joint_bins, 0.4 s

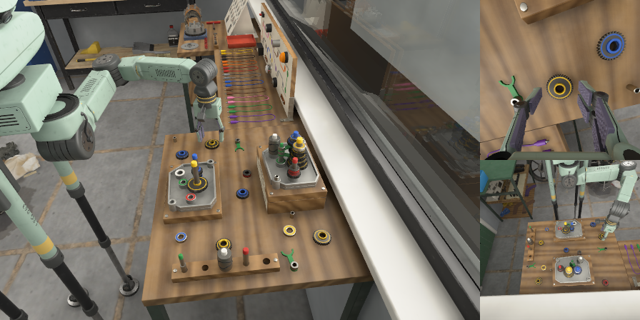R joints -85 94 82 117 82 95 77, 612 190 42, 0 0 -100, -94 35 0, 63. Torso joints 619. Base. Camera 602 -745 708, 9 76 -65, 99 -15 -3

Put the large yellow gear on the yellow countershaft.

128 124 135 130 135 123 127 135 128 128 128 128
